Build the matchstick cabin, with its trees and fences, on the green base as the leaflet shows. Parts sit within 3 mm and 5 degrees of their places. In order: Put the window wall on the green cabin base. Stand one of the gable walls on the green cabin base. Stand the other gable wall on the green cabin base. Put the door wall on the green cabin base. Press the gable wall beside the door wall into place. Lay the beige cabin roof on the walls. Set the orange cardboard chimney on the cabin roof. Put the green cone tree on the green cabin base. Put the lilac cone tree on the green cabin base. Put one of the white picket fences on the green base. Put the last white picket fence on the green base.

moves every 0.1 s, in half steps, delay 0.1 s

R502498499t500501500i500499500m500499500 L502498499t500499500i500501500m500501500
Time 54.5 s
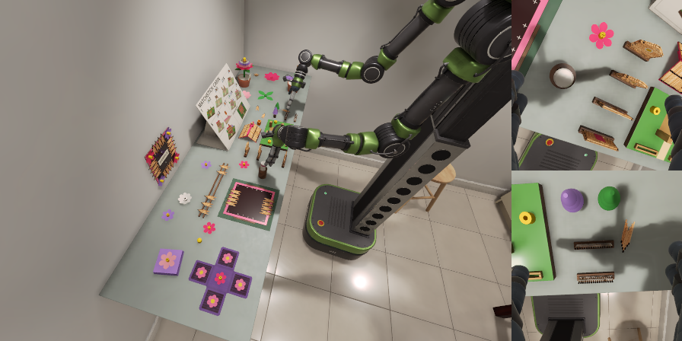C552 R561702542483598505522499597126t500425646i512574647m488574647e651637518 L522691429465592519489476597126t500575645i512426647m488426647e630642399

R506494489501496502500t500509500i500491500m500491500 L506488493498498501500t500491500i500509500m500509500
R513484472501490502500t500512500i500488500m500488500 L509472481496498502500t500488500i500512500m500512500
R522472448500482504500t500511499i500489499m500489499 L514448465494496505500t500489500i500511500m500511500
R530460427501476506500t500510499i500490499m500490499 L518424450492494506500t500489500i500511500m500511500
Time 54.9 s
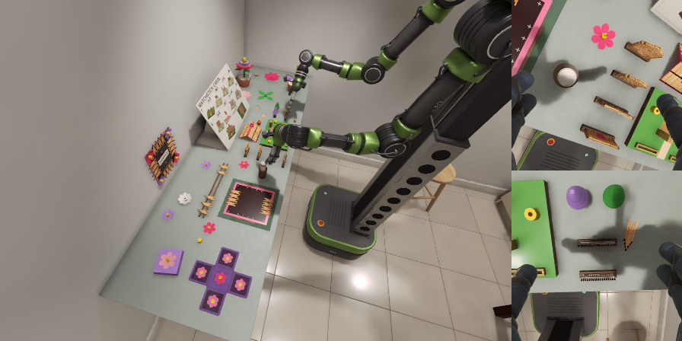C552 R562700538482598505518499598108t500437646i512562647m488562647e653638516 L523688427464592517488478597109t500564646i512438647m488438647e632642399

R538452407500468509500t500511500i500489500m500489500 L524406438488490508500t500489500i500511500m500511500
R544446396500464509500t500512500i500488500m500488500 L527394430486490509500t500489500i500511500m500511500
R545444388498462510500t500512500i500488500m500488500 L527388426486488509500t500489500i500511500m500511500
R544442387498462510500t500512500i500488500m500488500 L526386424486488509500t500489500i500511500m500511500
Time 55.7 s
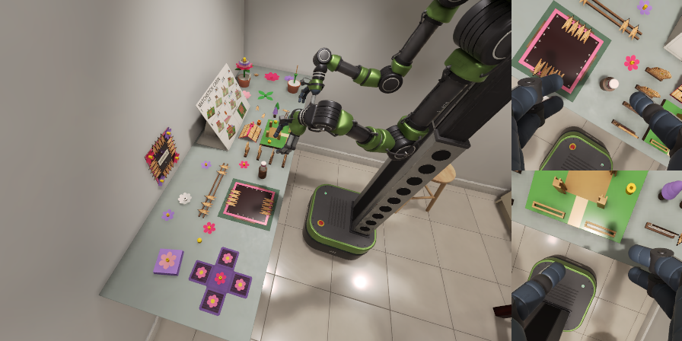C552 R575682502471595494476499597052t500465646i512534647m488534647e671643505 L531651402453588498478491597056t500537646i512464647m488464647e637643397

R543444394495462509500t500512500i500488500m500488500 L526390428485488507500t500488500i500512500m500512500
R539448400494464507500t500512500i500488500m500488500 L523396432485490507500t500487500i500513500m500513500
R534458416494470507500t500505499i500497499m500497499 L520416444487492506500t500495499i500504499m500504499
R526466437495478504500t500514495i500489497m500489497 L515434457491494504500t500485495i500511497m500511497
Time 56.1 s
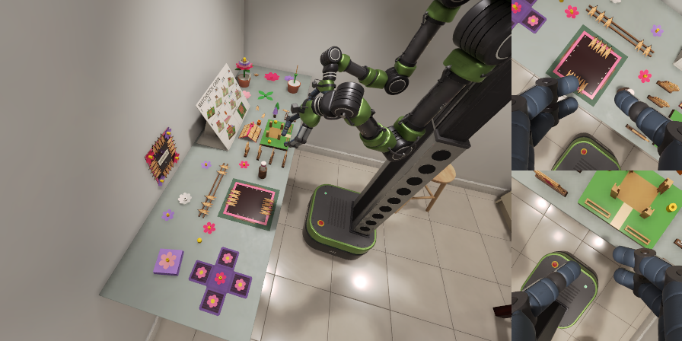C552 R582673484469594485456499590026t500478645i512521646m488521646e675643504 L535634390450586488473498596029t500523646i512477647m488477647e632642395

R517478461497486504500t500503499i500497499m500497499 L512458474494496501500t500497499i500502499m500502499
Rt500512496i500490498m500490498 Lt500488496i500510497m500510497
Rt500496503i500501502m500501502 Lt500503502i500501501m500501501
Rt500504499i500496499m500496499 Lt500495498i500504499m500504499
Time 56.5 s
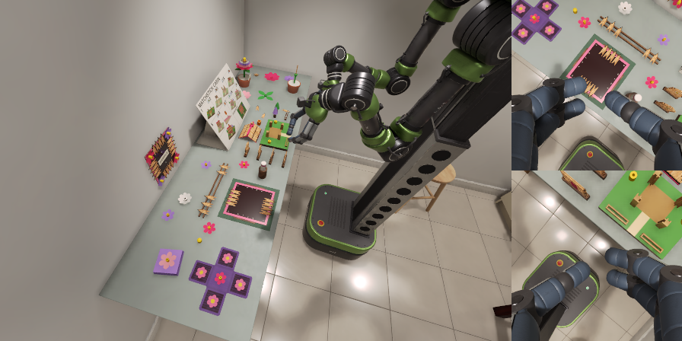C552 R584670479468593483450499587010t500487643i512514645m488514645e676643503 L536629387450585485471500596013t500514643i512485645m488485645e629641394

R503500501t500494503i500504502m500504502 L503498501t500487495i500511497m500511497
Ri500503501m500503501 Lt500504502i500498502m500498502
hold
hold
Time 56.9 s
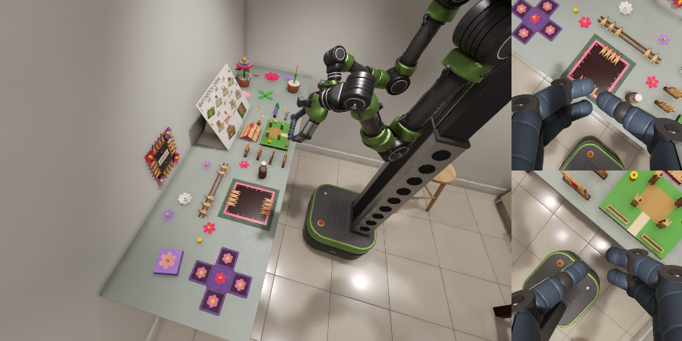C552 R584670479468593482450499587019t500482645i512517646m488517646e676643503 L536629387450585485471500596013t500515644i512485646m488485646e629641394

R504498500
L504496500i500499500m500499500
hold
hold
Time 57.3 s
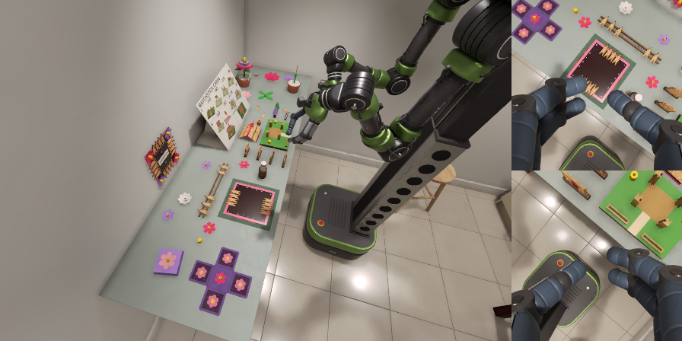C552 R584670479468593482450499587019t500481646i512518646m488518646e676643503 L536628387450585485471500596020t500519645i512482647m488482647e629641394

L503498501
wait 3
B505499500
B512498501
R501500502 B521496502
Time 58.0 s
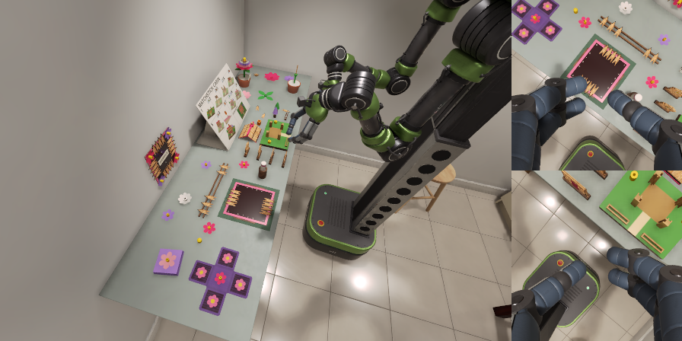C552 R584670479468593483450499587019t500481646i512518646m488518646e674643504 L536628387450585485471500596020t500519645i512482647m488482647e627641395

B529495502
B537494502
B544493503
B549491504
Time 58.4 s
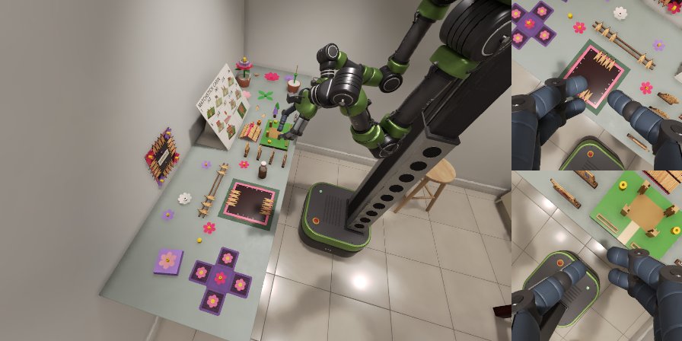C552 R572670485468593482450499586019t500481646i512518646m488518646e661643511 L524628392450585484470500596020t500519645i512482647m488482647e614641401

B554490504
B557490504
B559490504
B560490504
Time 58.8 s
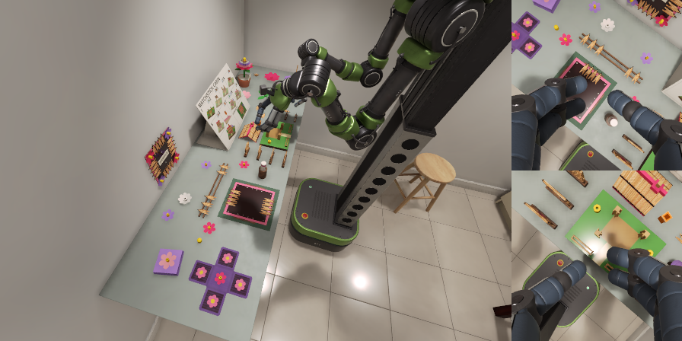C552 R551670494468593482449499586019t500481646i512518646m488518646e639643522 L504628401450585484469500595020t500519645i512482647m488482647e594641412

B560490504
B559490504
B556490504
B552491503
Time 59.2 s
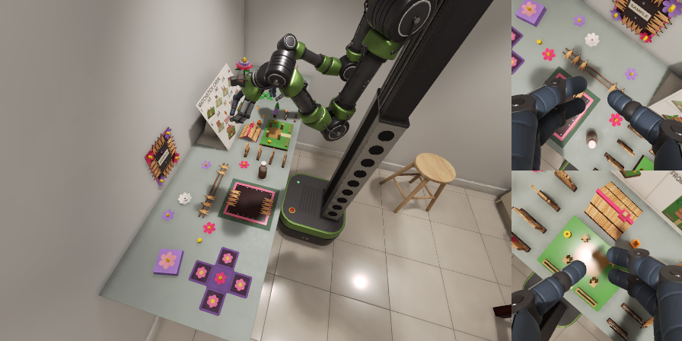C552 R527670505469593481448500585019t500481646i512518646m488518646e616643533 L482628411450585483468500595020t500519645i512482647m488482647e572641422

B547492503
B541493503
B534494503
B526495502
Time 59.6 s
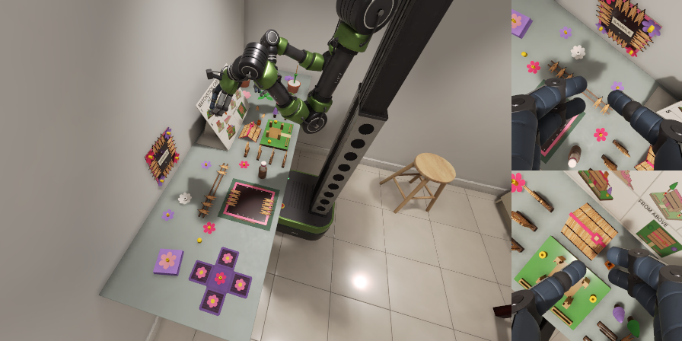C552 R510670512469593481447500585019t500481646i512518646m488518646e600643541 L465628418451585483467500594020t500519645i512482647m488482647e557641429

B519497501
B510498500
hold
hold
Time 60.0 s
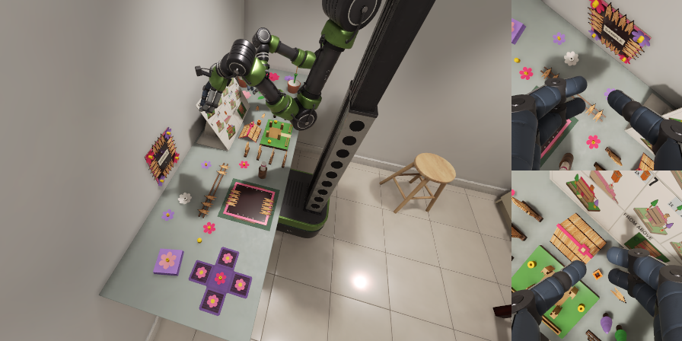C552 R503670515469593481447500585019t500481646i512518646m488518646e595643543 L459628421451585482467500594020t500519645i512482647m488482647e552641432

hold
hold
hold
hold
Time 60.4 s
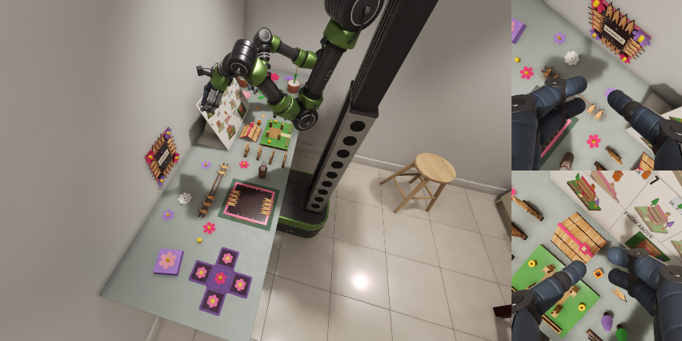C552 R505670514469593481447499585019t500481646i512518646m488518646e595643543 L460628420450585483467500594020t500519645i512482647m488482647e552641432

hold
hold
hold
R511506485501496502500
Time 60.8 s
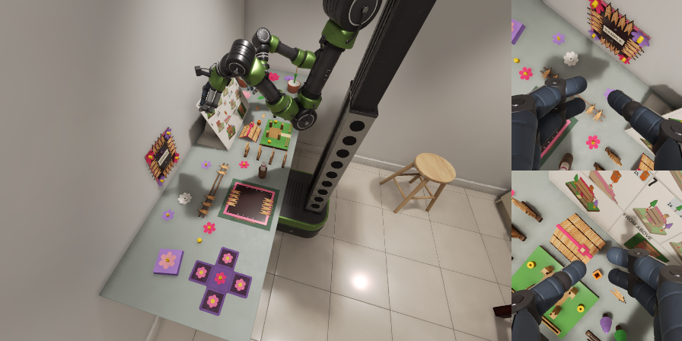C552 R504670515469593481447499585019t500481646i512518646m488518646e595643543 L460628421451585483467500594020t500519645i512482647m488482647e552641432

R517518469499490503500 L503498501
R526532448500482504500
R532542432500476506500
R542550418501470508500
